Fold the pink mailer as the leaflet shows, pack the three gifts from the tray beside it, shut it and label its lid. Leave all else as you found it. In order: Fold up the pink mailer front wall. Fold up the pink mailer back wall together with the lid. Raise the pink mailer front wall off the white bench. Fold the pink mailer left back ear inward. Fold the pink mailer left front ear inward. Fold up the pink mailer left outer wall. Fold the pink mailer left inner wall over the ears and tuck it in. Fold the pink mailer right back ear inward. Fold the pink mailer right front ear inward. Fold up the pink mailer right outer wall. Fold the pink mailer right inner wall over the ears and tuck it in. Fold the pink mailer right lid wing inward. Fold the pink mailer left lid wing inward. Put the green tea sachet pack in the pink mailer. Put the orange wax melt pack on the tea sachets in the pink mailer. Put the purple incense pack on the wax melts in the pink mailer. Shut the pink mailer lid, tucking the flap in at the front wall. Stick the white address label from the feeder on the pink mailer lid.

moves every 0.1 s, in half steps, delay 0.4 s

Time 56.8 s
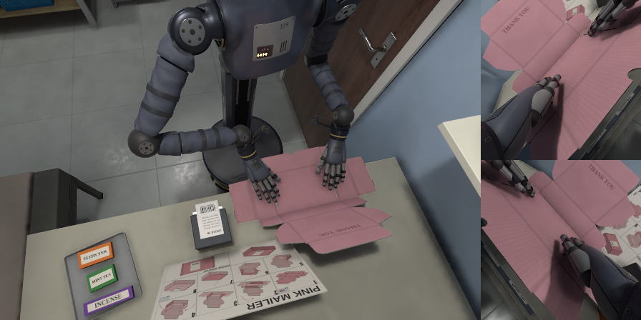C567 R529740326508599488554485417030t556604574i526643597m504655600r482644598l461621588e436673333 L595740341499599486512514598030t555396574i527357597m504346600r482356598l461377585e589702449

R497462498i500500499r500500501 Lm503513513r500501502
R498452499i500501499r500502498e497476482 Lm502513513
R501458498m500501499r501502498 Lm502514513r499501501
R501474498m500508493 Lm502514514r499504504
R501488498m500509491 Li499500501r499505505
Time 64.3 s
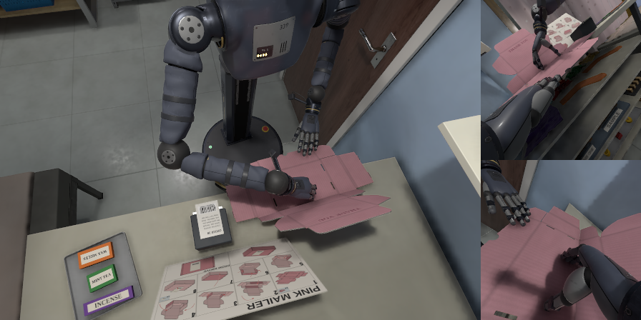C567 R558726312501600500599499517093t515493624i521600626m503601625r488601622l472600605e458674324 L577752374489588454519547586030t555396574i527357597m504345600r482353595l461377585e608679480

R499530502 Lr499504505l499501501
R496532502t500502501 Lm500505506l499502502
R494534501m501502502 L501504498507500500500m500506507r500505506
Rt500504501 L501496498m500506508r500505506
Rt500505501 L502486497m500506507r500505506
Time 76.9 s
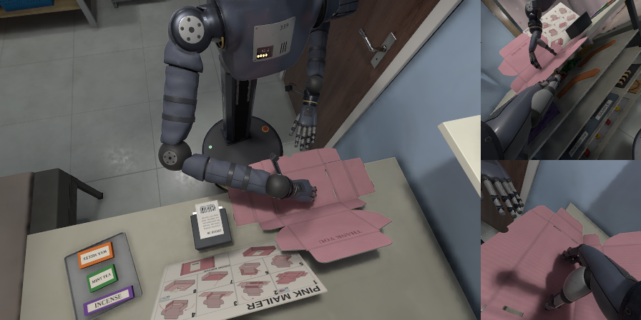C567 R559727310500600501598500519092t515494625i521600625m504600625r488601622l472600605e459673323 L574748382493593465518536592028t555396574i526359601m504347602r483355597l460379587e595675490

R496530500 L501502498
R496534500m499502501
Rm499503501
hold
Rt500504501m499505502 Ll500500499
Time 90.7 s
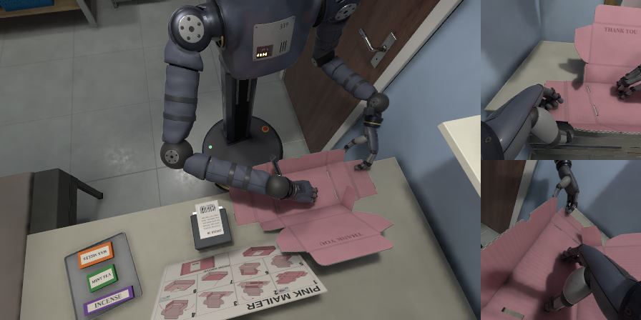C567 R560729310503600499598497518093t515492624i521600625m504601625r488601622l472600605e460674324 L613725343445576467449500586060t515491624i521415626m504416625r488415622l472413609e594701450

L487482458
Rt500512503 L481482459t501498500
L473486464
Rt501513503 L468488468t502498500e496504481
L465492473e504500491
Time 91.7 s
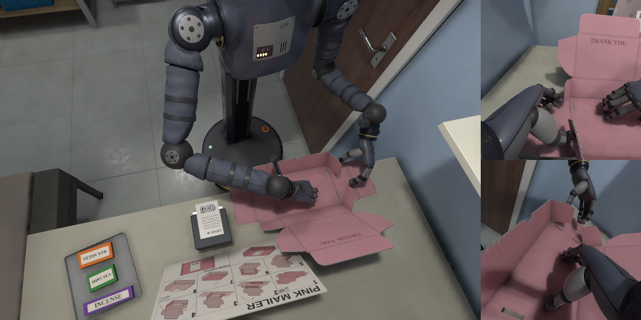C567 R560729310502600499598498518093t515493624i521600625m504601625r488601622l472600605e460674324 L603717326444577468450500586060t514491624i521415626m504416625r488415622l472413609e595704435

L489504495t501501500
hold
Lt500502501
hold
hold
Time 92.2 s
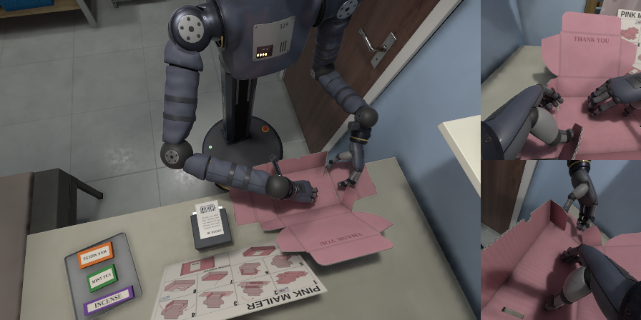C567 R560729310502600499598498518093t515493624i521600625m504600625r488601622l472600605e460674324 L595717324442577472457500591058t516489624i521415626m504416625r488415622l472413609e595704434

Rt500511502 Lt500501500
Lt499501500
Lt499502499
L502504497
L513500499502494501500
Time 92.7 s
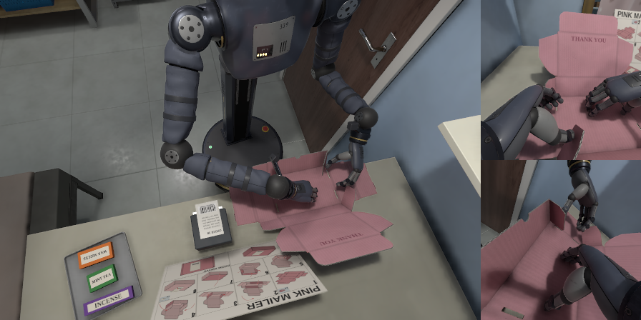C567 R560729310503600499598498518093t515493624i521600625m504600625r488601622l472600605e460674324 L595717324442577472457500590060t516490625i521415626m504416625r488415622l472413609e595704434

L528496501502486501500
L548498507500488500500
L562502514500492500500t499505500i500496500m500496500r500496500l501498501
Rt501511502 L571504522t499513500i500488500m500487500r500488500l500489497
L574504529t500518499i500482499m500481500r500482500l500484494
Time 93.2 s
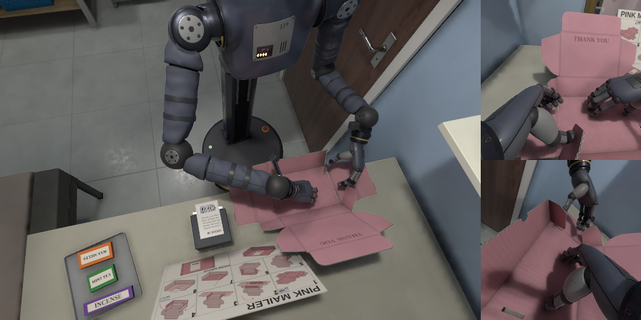C567 R560729310503600499598498518093t515493624i521600625m504600625r488601622l472600605e460674324 L597717325443576470453500588061t515491624i521415626m504416625r488415622l472413609e594704435

L575500532499500497500i500486499l499488495
L568496532495500492500r500493500
L538502529490500482500
L508512529487502472500r500499500e470498550
L487520532485502469500
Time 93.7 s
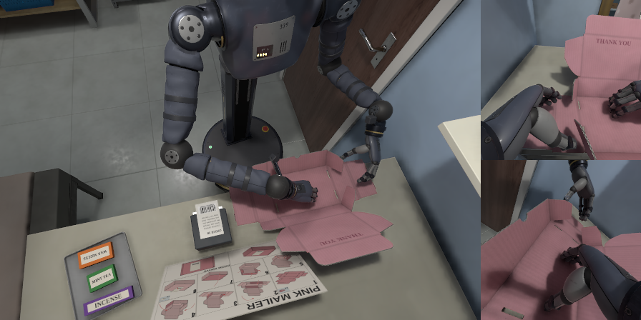C567 R560729310503600499598498518093t515493624i521600625m504600625r488601622l472600605e460674324 L616717332445577468450500587096t515509623i521397625m504398625r488397622l472398604e603701441

L478524534483502468500
Rm501488502 L476526534483502468500
L478526534483502468500
L478528534483502468500
L477528535483502468500
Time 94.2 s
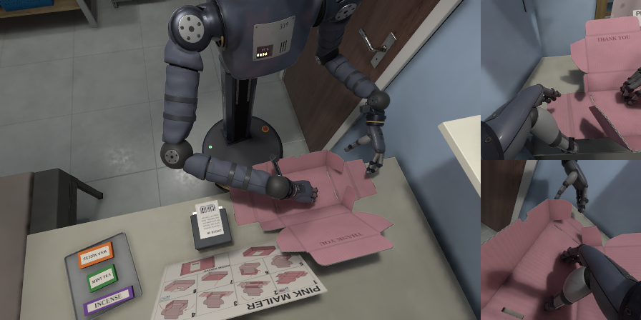C567 R560729310503600499598498518093t515493624i521600625m504600625r488601622l472600605e460674324 L619720341463583458454523586096t515511623i521396625m504396625r488395622l472398604e597699455

L477528535482502469500
L478528534482502469500
L480528535482500469500
L481530533483500468500
L483534527485502469500
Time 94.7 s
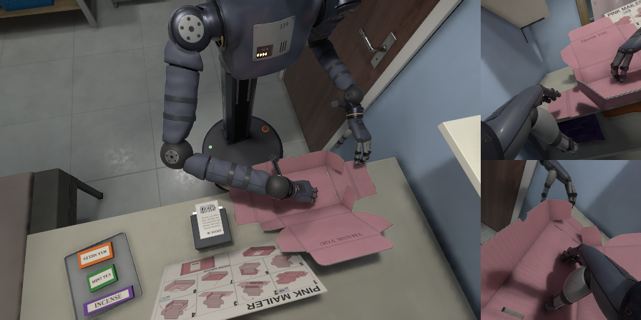C567 R560729310503600499598497518093t515493624i521600625m504600625r488601622l472600605e460674324 L614726351488582444467550580096t515511623i521396625m504396625r488395622l472398604e589692472

L484540521485502471500
L487564513489502484500
L490584501496500495500
R489536502m502488501 L497574482
L502550468
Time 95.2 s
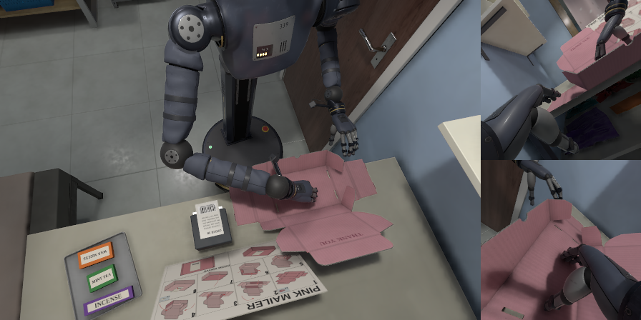C567 R560729310503600499598497518093t515493624i521600625m504600625r488601622l472600605e460674324 L609736360512572431486570570096t515511623i521396625m504396625r488395622l472398604e599683481

L506526461
L506510461
L505492470
L503480481
L502474489
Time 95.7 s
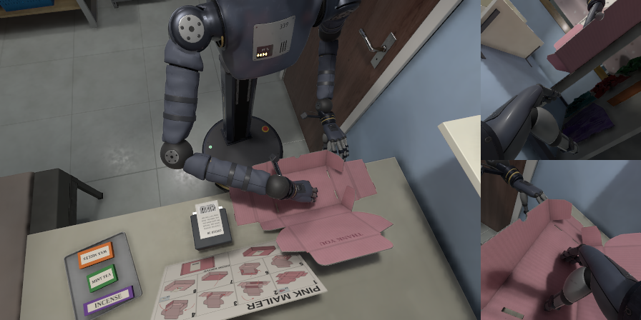C567 R560729310502600499598498518093t515493624i521600625m504600625r488601622l472600605e460674324 L608750355512571430487571570096t515511623i521396625m504396625r488395622l472398604e602689471

L500470493
Rm501489502 L500468496
L500468496m500497499
L505470492
L506468487m501496499
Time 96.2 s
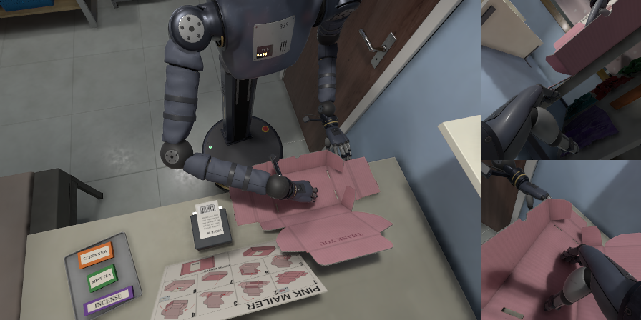C567 R560729310502600499598498518093t515493624i521600625m504600625r488601622l472600605e460674324 L609745352512571431487570570096t515511623i521396625m504398626r488395622l472398604e600690471

L501460487m500495499
L491456487m500495499
Rt501510502 L483458489m500496499
L479460489501502498500m500499500
L479464489507506500500m500502500
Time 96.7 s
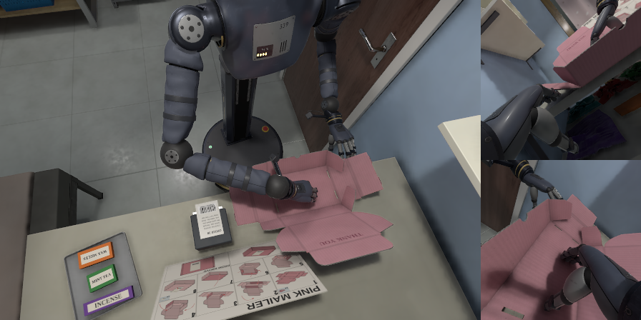C567 R560729310503600499598498518093t515493624i521600625m504600625r488601622l472600605e460674324 L609735350512571431487570570096t515511623i521396625m504397625r488395622l472398604e597689474

L484466487513512501500i501497499m500502501
L497464486521518501500e489510488
L504466486525522502500i501496499e507514478
L504468486528524501500
L504468483528524501500
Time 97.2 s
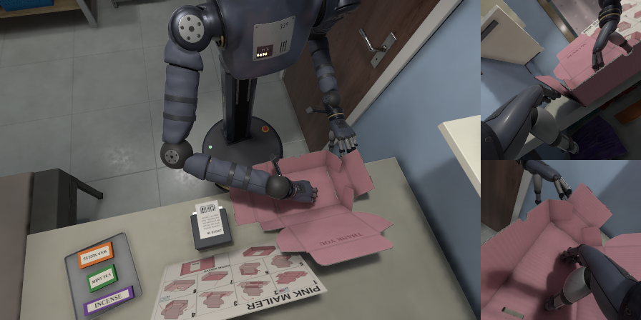C567 R560729310503600499598498518092t515493624i521600625m504600625r488601622l472600605e460674324 L604724348508576435491565575096t515511623i521397625m504395625r488395622l472398604e587691474

L502464478529524500500
Rm501489501 L502462475530522498500
L501468477525516497500
L500478481518512497500
L499490490510506499500
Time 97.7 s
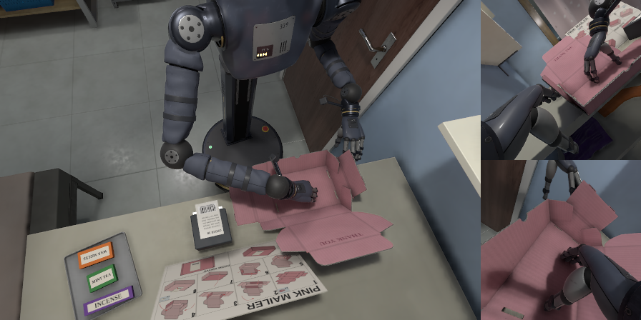C567 R560729310503600499598498518093t515493624i521600625m504600625r488601622l472600605e460674324 L605716345496588453507547588096t515511623i521396625m504395625r488395622l472398604e595695465

hold
hold
Rm502490502
hold
hold
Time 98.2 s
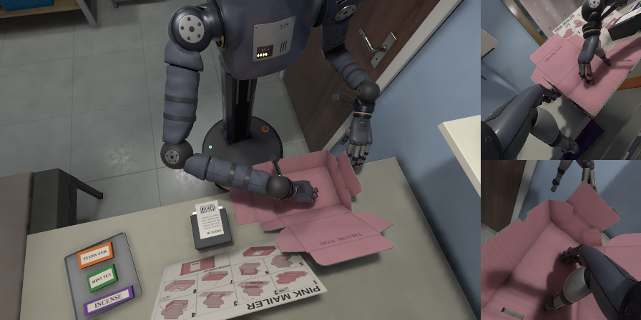C567 R560729310502600499598498518093t515492624i521600625m504600625r488601622l472600605e460674324 L605710343494594466515534593096t515511623i521396625m504395625r488395622l472398604e605696456

hold
L499500494
hold
Li502498499
Rm501490502 L500502496
hold
L502502497501498503500t500494502i500499500r500504500l500502501
L504502498502494508500t500490502i500501500m500501500
L507502500504488517500t500485503i500504501m500503500
L511502502504480524500t500482502i500507502m500505500
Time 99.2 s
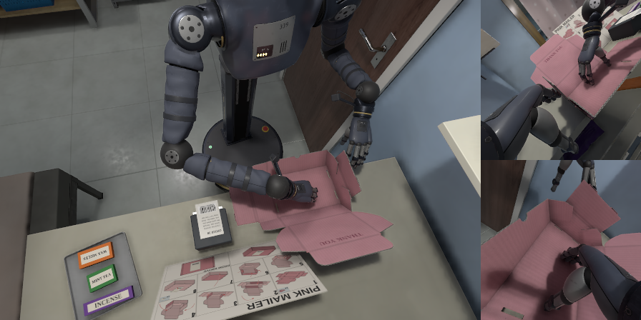C567 R560729310502600499598498518093t515493624i521600625m504600625r488601622l472600605e460674324 L605710343494594466515534593096t515511623i521398625m504395625r488395622l472398604e605696456

L513502501504476527500t500489501l500498499
L513502501504476527500t500511498i500498499
L513502501503476528500r500501500e464512496
L515504503502478530500i501495497e463510498
L515506503499480531500i501494497e467506503
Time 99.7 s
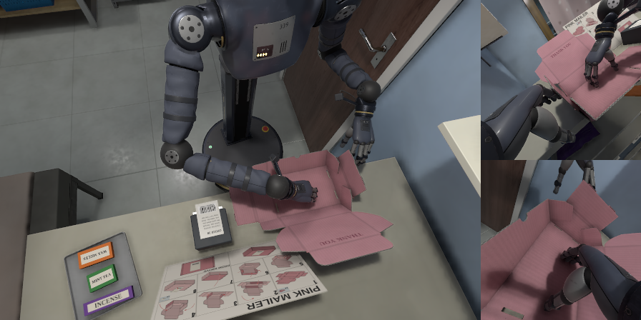C567 R560729310503600499598498518093t515493624i521600625m504600625r488601622l472600605e460674324 L606710344483593467497533594074t515491627i521404627m504400625r488399622l472402605e600698456

L515508503497480531500i501495497e471504508
L515512503495480530500i500496498
L515512503495480530500i500499500
L513512501494480532500t500503500i500500502m500498500r500498500l500498499e482498512
L513514501494482532500e497492519
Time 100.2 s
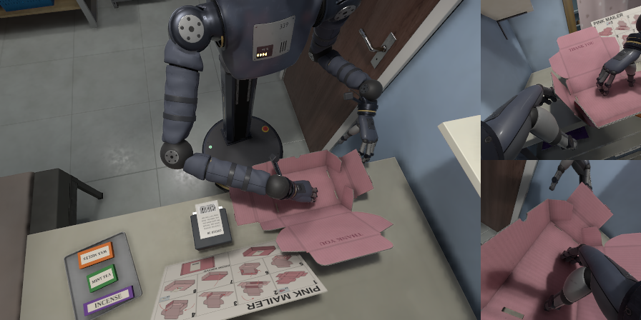C567 R560729310502600499598498518092t515493624i521600625m504600625r488601622l472600605e460674324 L610711345463584460466528590092t515506624i521398624m504400625r488400622l472400605e592700456

L513516501497482531500e493494515
L514518500497482531500e487498509
Rt501510501 L513520499497482531500e497494515
L512522500498482532500e497494515
R489524502 L510520499498484529500e492498509
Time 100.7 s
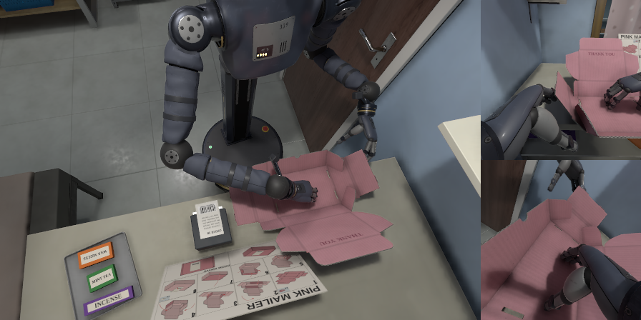C567 R560729310502600499598498518092t515493624i521600625m504600625r488601622l472600605e460674324 L612713346450570450446520582096t515509624i521397625m504398626r488398622l472399604e588699460

R489504502t501510502 L508516498498486522500e496500507
R492470502502502504500t501509501i500491500m501488500r500492500l500494503 L504510498499492513500e500498507
R494432501t500504499i500489500m500490499r500489500l500491504
R499408502504512498500t499500499i500496500m499497499r500496500l500497502
R497412501507524493500t499502500i500497500m499500500r500496500l500497501 L501502503500500500500
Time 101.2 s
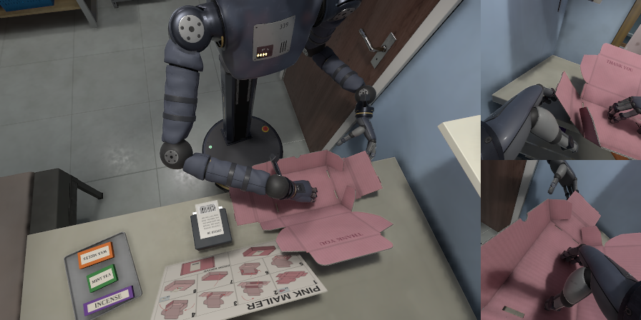C567 R559729310502600500598498519086t515498625i521600625m505598626r488601622l472600605e460674324 L615717346442554439430506572096t515509624i521398625m504398625r488398622l472398604e586698462

R497422501509532489500t500511501i500494501m500498500
R497424501510534488500t500502500i500498500m500501500
R497424501510534488500t500504500i500499500m500499500
R496426502510534488500t500496499i500502499m500501500
R497428501510534488500
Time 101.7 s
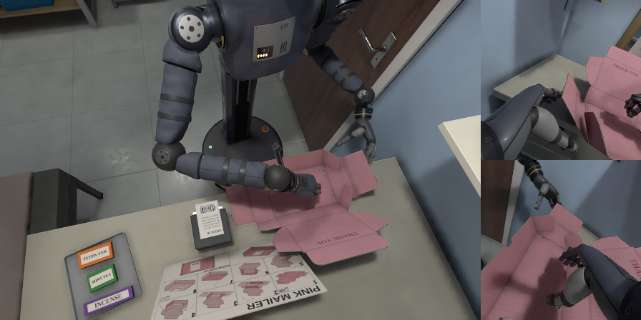C567 R559706310507600505600493499065t515508625i521588626m504588625r488590622l473589609e454669321 L615718346441552438429504571096t515509624i521398625m504398625r488398622l472398604e586698463

R499432494511534490500i500501500
R505440482510536492500t500505500i500494500m500495500r500495500l500497500
R512452463509536497500i500494500l500497500
R519464445508536503500t500506500i500495500m500495500r500495500l500499499
R522474433507536504500m500499500r500496500l499500499
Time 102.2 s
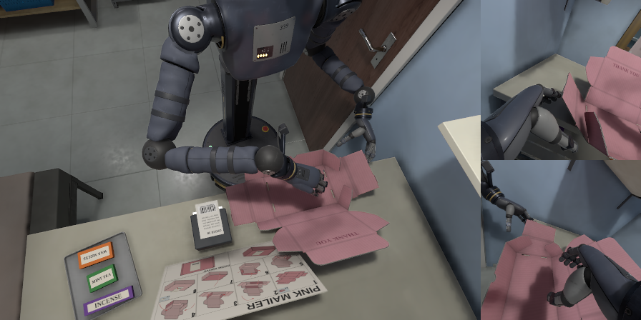C567 R558686310520597509593484466069t515505624i521589625m504589625r488590622l473589609e450667321 L615718346441552438429504571096t515509624i521398625m504398625r488398622l472398604e586698463

R523480427507536504500t500510500i500495500m500497500l499501498 L500500500
R524480425507536504500t500503500i500498500m500499500e547478478
R524480425507538504500t500508500i500495500m500496500
R523480427507538504500t500496500i500501500m500499500
R523480427507536504500
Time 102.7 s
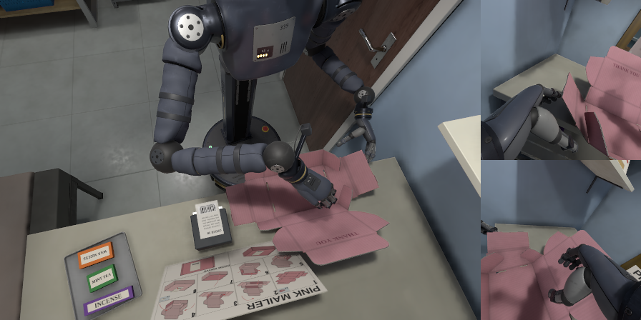C567 R564678293522597510576489436051t515516624i521581625m504582625r488582622l473582611e459664317 L615718346441552438429504571096t515509624i521398625m504398625r488398622l472398604e586698463

R524478425506536506500
R524478425506538506500
R523480427507538504500
R523484424507534504500
R524490418507528504500
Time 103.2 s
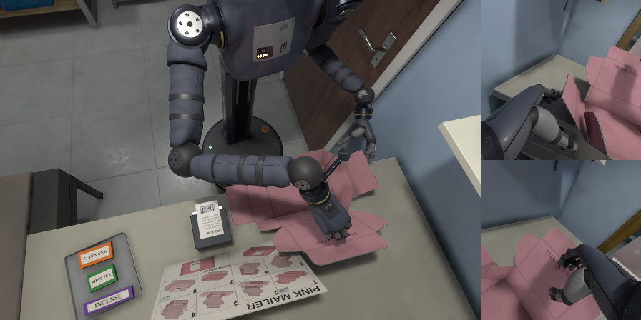C567 R570672273520598509550498414053t515513624i521581625m504581625r488582622l473584609e474656312 L615718346441552438429504571096t515509624i521398625m504398625r488398622l472398604e586698463

R521498423507518504500
R517506437505508503500
R510510459
R502506482500500500500
hold
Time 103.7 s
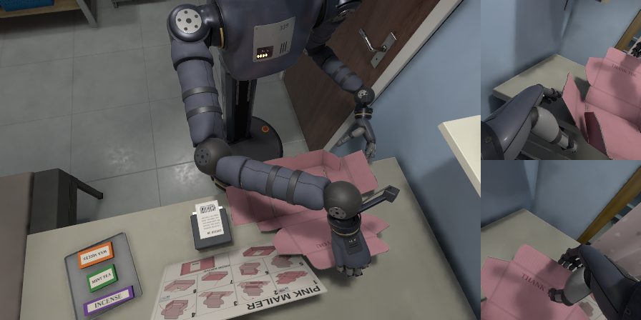C567 R576669254519598511528506404053t515513624i521581625m504581625r488582622l473584609e493645311 L615718346441552438429504571096t515509624i521398625m504398625r488398622l472398604e586698463

R500498500
hold
hold
hold
hold
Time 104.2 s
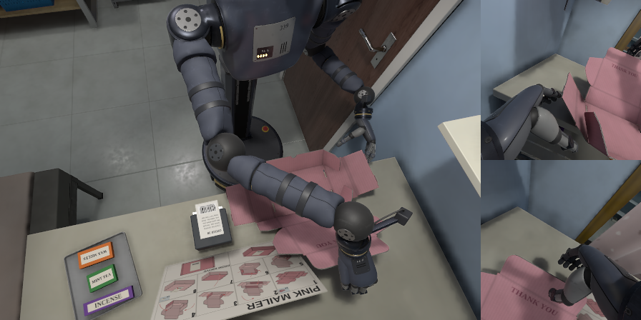C567 R577671249518597513527507404053t515513624i521581625m504581625r488582622l473584609e497642311 L615718346441552438429504571096t515509624i521398625m504398625r488398622l472398604e586698463

R496500502 L499498502
L500498504
R499500502
hold
hold
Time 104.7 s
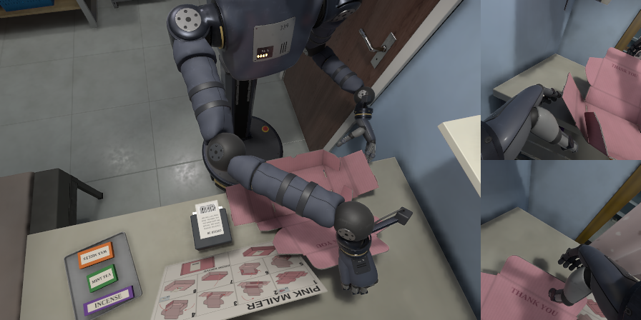C567 R577671249518598512527507404053t515513624i521581625m504581625r488582622l473584609e497642311 L615718347441552438429504571096t515509624i521398625m504398625r488398622l472398604e586698463

R498504499502500501500t500502500i500498500m500498500r500498500l500498500
R494510498t500505500
R491516499504500500500t500501500i500499500m500499500
R490522501508500503500t500506500i500497500m500498500r500493500l500494500
R491526503512498503500t500503500i500497500m500496500r500497500l500495500
R494526510512498503500t500504500i500495500m500495500r500495500l500494500
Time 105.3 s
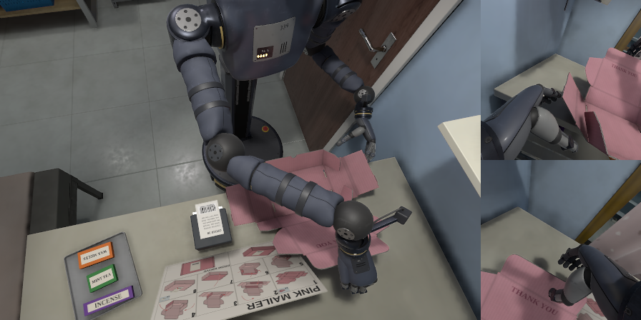C567 R576671249518598513527508404050t515515624i521580625m504580626r488581622l473582609e497643311 L615718347441552438429504571096t515509624i521398625m504398625r488398622l472398604e586698463

R496524514512500503500t500504500i500495500m500495500r500495500l500494500
R497522515514500504500i500495500m500495500l500494500
R498516511509500504500t500504500i500495500m500495500r500495500l500494500
R498510506506500502500t500504500i500495500m500495500r500495500l500495500
R498506503t500504500i500495500m500495500r500495500l500495500
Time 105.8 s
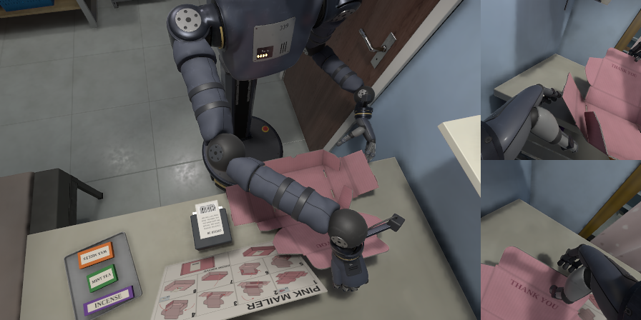C567 R574678251515596523527518405039t515520624i521574625m504574625r488574622l472574609e497644312 L615718347441552438429504571096t515509624i521398625m504398625r488398622l472398604e586698463

R499502502502500501500t500504500i500495500m500495500r500495500l500495500
Rt500505500i500495500m500495500r499495500l500495500
Rt500505500i500495500m500495500r499495500l500495500
Rt500505500i500495500m500494500r500494500l500496500
Rt499505500i500495500m500494500r500494500l500496500
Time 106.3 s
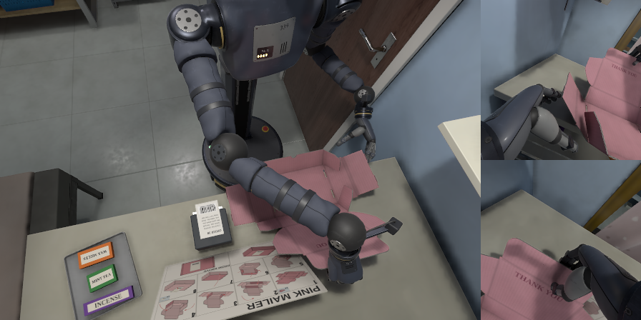C567 R574681253513595528527524407025t515526624i521566625m504566626r488566622l472566609e499644312 L615718347441552438429504571096t515509624i521398625m504398625r488398622l472398604e586698463

Rt499505500i500495500m500494500r500494500l500495500
Rt500505500i500495500m500494500r500494500l500495500
Rt500505500i500494500m500494500r500494500l501495500
Rt500505500i500494500m500495500
Rt500503499i500497499m500499499r500496500l500496500
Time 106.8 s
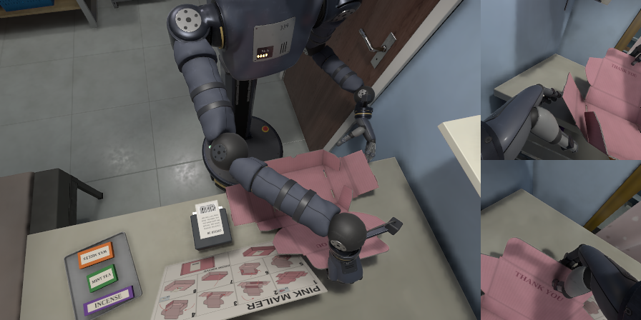C567 R574681253513595528527524407009t515534625i521558626m504557626r487557622l472558609e499644312 L615718347441552438429504571096t515509624i521398625m504398625r488398622l472398604e586698463

Rt502516494i499493496m500497497r500497500l500496500
Rt503527488i499488494m500494496
Rt504532484i499485493m500492496r501494497l501498499
Rt503529485l501498499
Ri497483492m501492496r501494497
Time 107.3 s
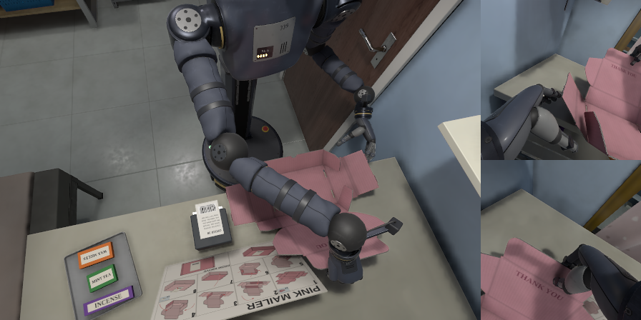C567 R574681253513595529527524407001t515536625i521553626m504552625r487550622l472552609e499644312 L615718347441552438429504571096t515509624i521398625m504398625r488398622l472398604e586698463

Rt502528486r501495498l501499500 L498498499501500498500m500499500r500499500
R498498503 L484488499505500492500
R497496508e488498497 L471478498509500482500t500501500i500499500m500499500r500499500l500499500e488496507
R496494509 L463474498510498478500m500499500e491494511
R496492509 L462474499511498476500m500499500r500499500l500499499e492496509
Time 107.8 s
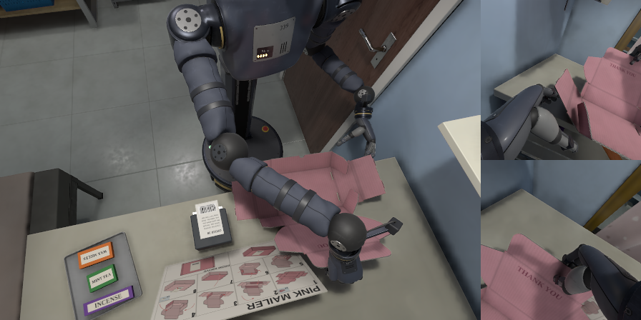C567 R574681253513595529527524407000t517540623i524553625m504551624r487548622l473550609e499644312 L615718347441552438429504571096t515509624i521398625m504398626r488398622l472398604e586698463

R498494511 L462474499512498477500e491500503
R498492511 L464476496511498476500i500499500e489502498
R496490514 L464480496510500470500e491502499
R494486520 L463484495508500465500i500499500e493500500
R495486523 L463486495507498464500i500499500e494500498
